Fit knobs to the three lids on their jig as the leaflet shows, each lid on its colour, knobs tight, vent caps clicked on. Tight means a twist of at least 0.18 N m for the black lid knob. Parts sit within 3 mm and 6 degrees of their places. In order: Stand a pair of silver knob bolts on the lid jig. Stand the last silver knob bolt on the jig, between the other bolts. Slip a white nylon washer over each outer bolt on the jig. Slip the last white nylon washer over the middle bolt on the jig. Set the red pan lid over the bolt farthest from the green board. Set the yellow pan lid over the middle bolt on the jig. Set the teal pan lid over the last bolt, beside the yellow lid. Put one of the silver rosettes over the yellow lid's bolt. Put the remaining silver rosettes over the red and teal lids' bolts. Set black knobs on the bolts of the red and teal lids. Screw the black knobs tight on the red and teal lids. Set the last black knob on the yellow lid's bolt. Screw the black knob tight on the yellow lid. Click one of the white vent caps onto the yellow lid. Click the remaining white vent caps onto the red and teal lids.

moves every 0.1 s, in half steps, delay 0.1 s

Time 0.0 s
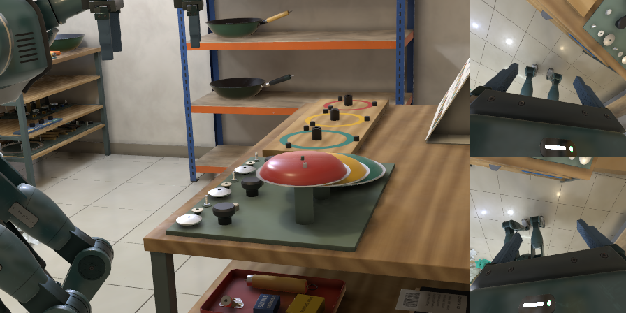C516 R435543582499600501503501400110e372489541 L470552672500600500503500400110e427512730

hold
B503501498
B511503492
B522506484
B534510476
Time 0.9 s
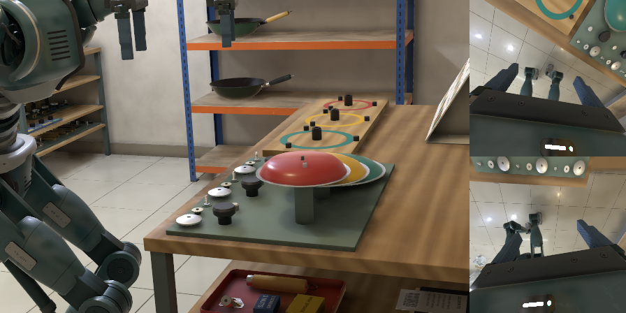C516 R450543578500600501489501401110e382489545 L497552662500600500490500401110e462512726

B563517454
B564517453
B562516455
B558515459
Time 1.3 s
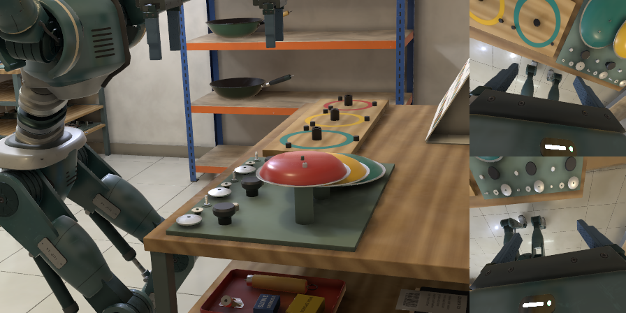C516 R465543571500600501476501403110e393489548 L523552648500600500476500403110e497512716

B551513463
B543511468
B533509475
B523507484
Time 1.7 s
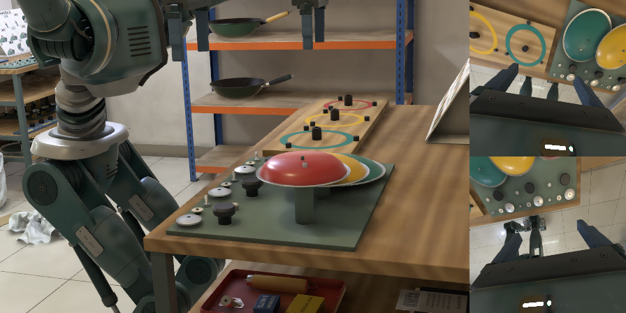C516 R475543565500600501467501406110e402489549 L540552635500600500467500406110e521512706

B511504492
hold
hold
hold
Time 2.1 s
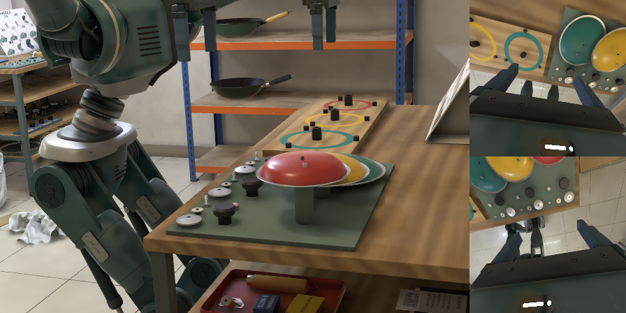C516 R476543564500600501465501406110e403489550 L542551634500600500466500406110e524512705

hold
hold
hold
R493508498500500500460 L492504500500500500460
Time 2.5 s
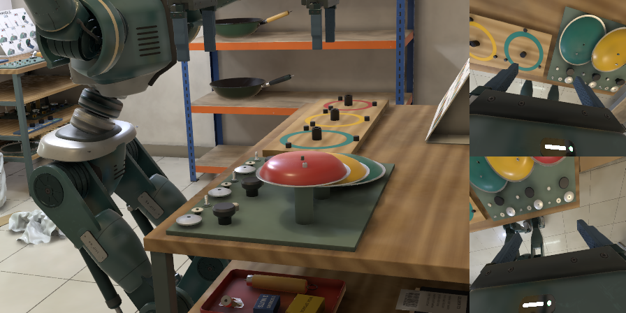C516 R476543564500600501465501406110e403489550 L543552634500600500466500406110e524512705

R484520496500500500460 L483510499500500500460
R471536494500500500460 L474524497500500500460
R460550491500500500460 L466538498500500500460
R446564487500500500460 L456554499500500500460
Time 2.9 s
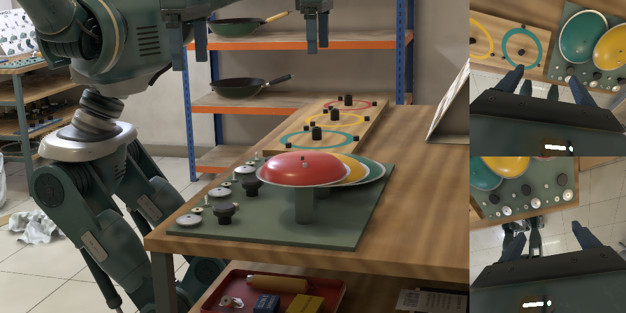C516 R471550563500600501465501406083e398495546 L537556633500600500465500406081e525514706

R439576485500500500460 L449564499500500500460
R448568488500500500460 L455556497500500500460
R462558491501500502461 L464546498501500502463
R470552492e471568488 L470540498
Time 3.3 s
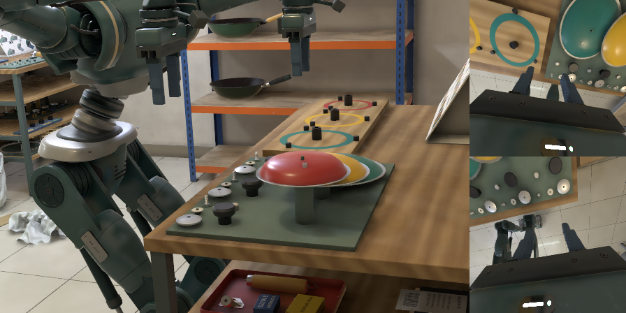C516 R460565560500600501465501406047e388516540 L528568633500600500465500406045e527519708

R473556494e471530502 L468544499
R482578495498500501500e481510506 L458556498
R496592495e497520497 L449568499
R523572499e531576478 L457560496
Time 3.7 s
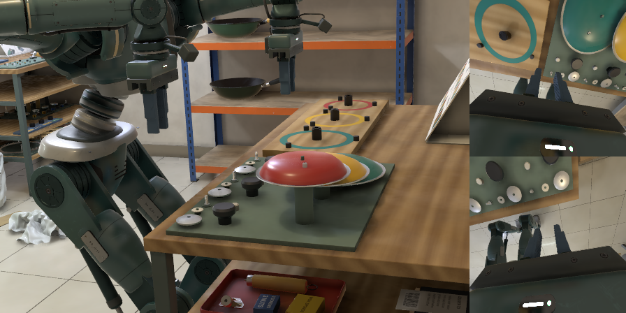C516 R457580559500600500465500406026e384522540 L519580633500600500465500406026e527525707

R545544505e558640470 L464548498
R552530507 L470542497
R557532508e574626497 L468546497
R562548511e574586503 L462556499500498500500
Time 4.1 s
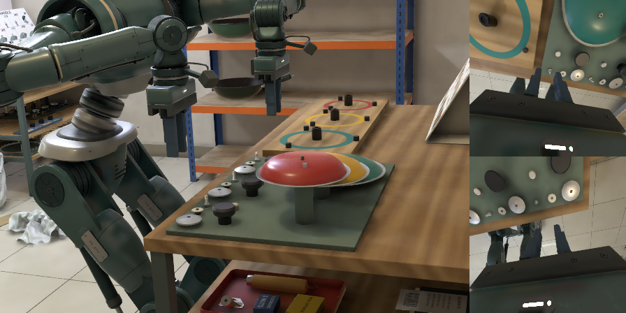C516 R467589560500600501465501406026e398550536 L512590632500600500465500406026e528529705

R561558509e562562506 L461560497
R543560506 L466554498
R524550503 L477540499
R511534503 L487526500
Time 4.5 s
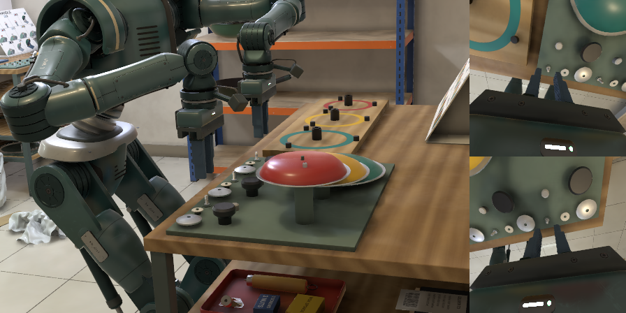C516 R477601561500600501465500406026e408561537 L505602632500600500466500406026e527535702

R504518501 L494516500
R500508500
hold
hold
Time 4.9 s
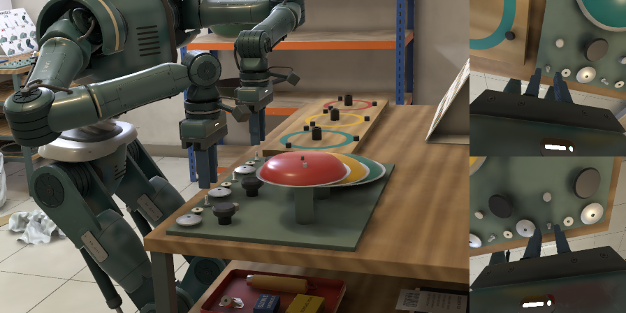C516 R478603562500600500465500406026e408561538 L504604632500600500466500406026e527536702

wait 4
R499506498 L502508499
R499514498 L501516498
R499524498 L499526498
R499528498 L499530498
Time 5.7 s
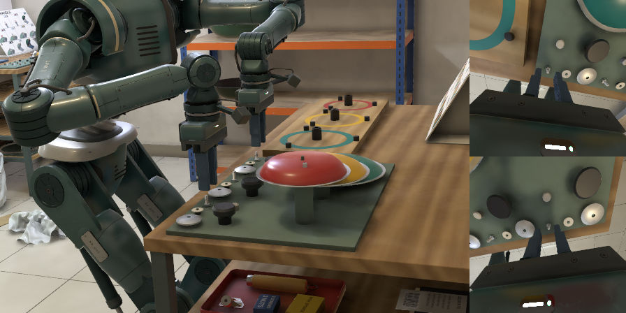C516 R478605561500600501465500406026e407562538 L504606632500600500466500406026e527538701

R499528498 L499530498
R500522500 L499524498
R500514500 L500514500
R500506500 L500506500
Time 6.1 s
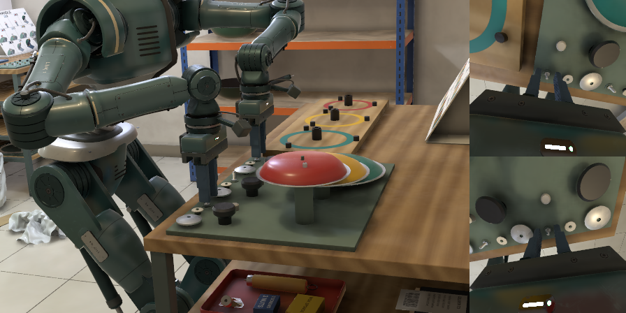C516 R478610561500600501465501406026e406563538 L504612631500600500466500406026e527540700

hold
hold
R500500500500500500474 L500500500500500500474
hold
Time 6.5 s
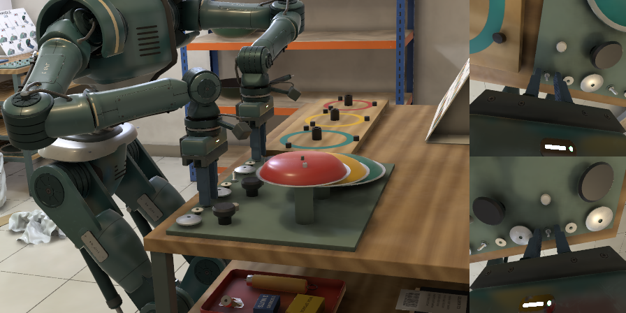C516 R478611561500600501465500406024e406563538 L504612631500600500466500406026e527541701

hold
hold
hold
hold
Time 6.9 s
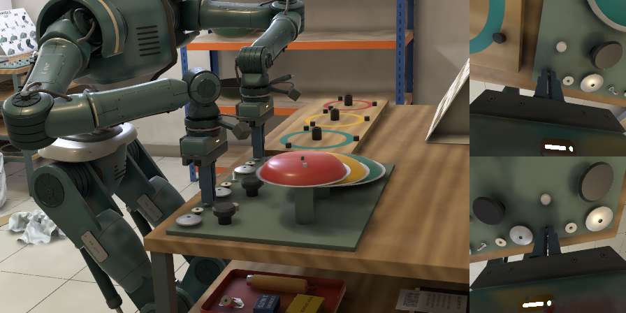C516 R478611561500600501465500406004e406563538 L504612631500600500466500406005e527541701

hold
hold
R502490501 L501488504
R504478507 L505474511500498500500
R513466523 L517462528500494500500
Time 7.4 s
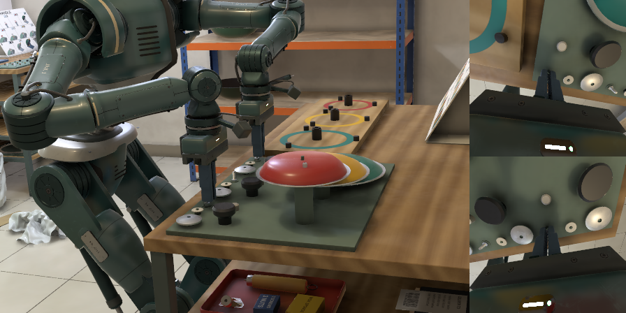C516 R478609562500600501465500406004e407563538 L504610632500600500467500406004e527539702

R524462539e547510503 L529460548500488500500
R539462559e572504503 L543464575500482500500
R548468577e590498506 L554470597500476500500
R556476590e602492513 L563478611500474500500
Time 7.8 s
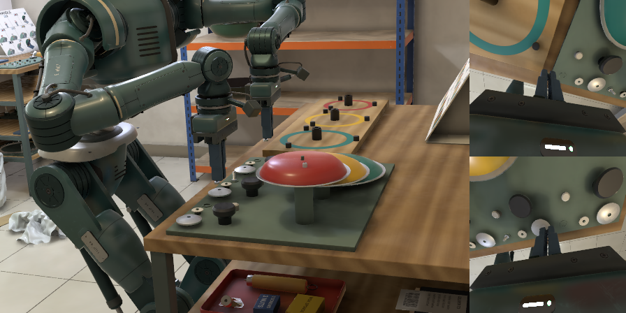C516 R485601573500600500465500406004e421564539 L513602647500600500479500402004e529534719

R560482595e606484518 L566486614500472500500
R560488597e606478525 L566490614502472501500
R558492595e603470532 L566492614502472501500
R558492595e599470539 L566494616500472500500
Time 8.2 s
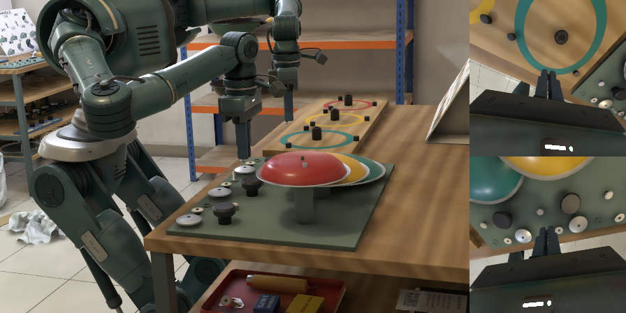C516 R498598594499600500465500406004e444559544 L527599672500600500499500400004e524533746

R560492595e595468546 L566494616500472500500
R560494595e591480560 L566494614502472499500
R560494595 L566492614502472499500
R558492597 L567492618502472499500
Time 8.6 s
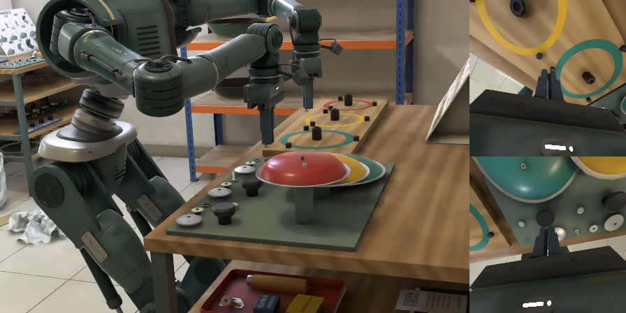C516 R511597614499600500465500406004e464555557 L541598697500600500520500402004e513533765

R558492595 L566494616500472500500
R559494593 L565494612500472500500
R560494595 L568492613502472499500e464498534
R560494597 L568492615501472498500e475494522
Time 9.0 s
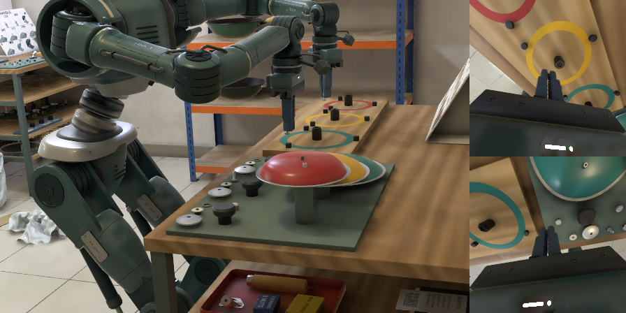C516 R524595635499600500465500406004e479553576 L556596722499600500540500409004e504534775

R559496593499500496500 L566494614499472498500
R556496590 L562498609500472500500
R549500581 L557502598502476499500
R542504565 L546504578502482499500
